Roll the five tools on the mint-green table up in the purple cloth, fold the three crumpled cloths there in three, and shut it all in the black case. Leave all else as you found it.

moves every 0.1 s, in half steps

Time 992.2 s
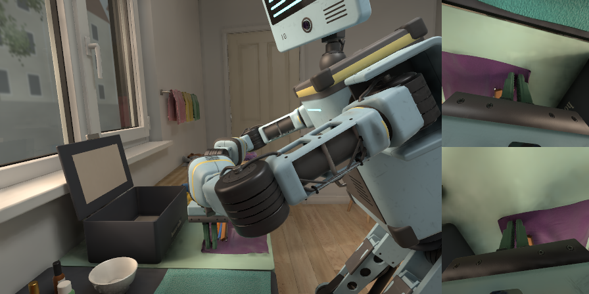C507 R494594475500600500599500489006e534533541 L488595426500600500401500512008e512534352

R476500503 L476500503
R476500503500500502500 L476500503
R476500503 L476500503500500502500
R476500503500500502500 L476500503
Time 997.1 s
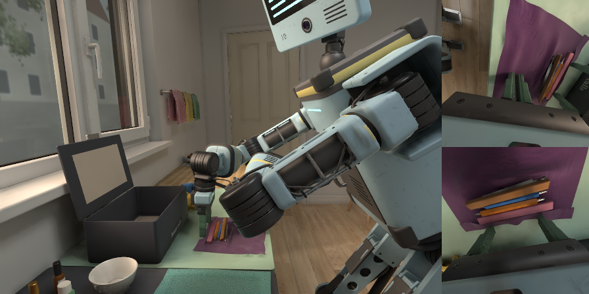C507 R482592451495600501489500401091e529542515 L520593446466594504407466511006e513544371

R498506498500502500497 L500506500
L500502500
hold
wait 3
R500500502500500500503 L500502500
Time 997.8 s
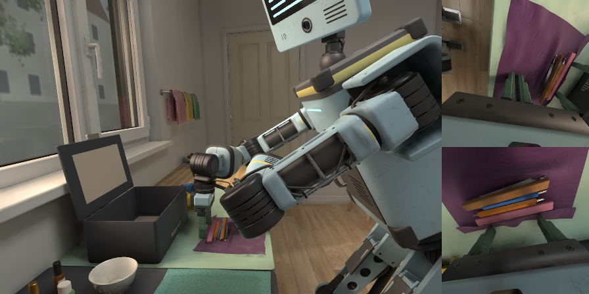C507 R482593451495600501488500401088e529543515 L520594446466594504407466511006e513544371

L498504500
L498506500
R500500498500500500497
hold
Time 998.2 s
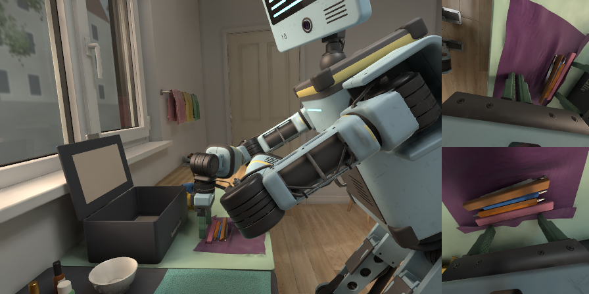C507 R482593451495600501488500401088e529543515 L520594446466594504407466511006e513544371

R500500500500500500490 L498508500
hold
R500500500500500500510 L498506500
hold
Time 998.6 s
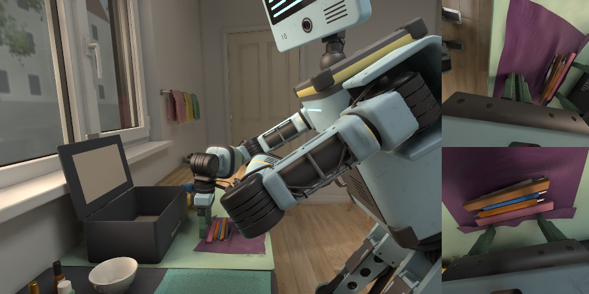C507 R482593451495600501488500401090e529543515 L520594446466594504407466511006e513544371

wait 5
R498502500
R498504502
R500504502
R500504500
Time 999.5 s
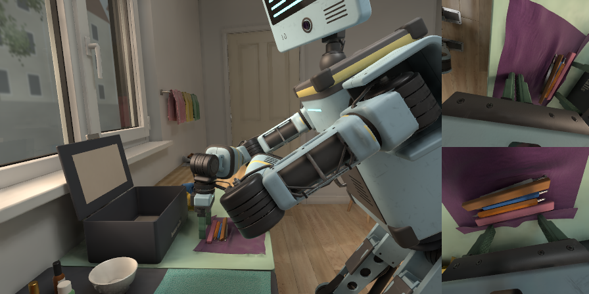C507 R482594451495600501488500401090e529543515 L520594446466594504407466511006e513544371

R500504500
R498504500
R496504500
R492504500500500502500
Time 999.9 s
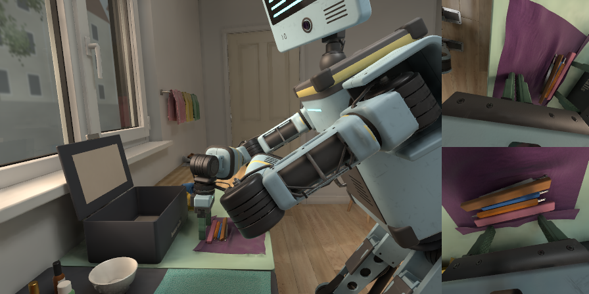C507 R482594451495600501488500401090e529543514 L520594446466594504407466511006e513544371

R488504502500500504500
R484504503500500506500
R480502503502500506500
R476502503502500508500
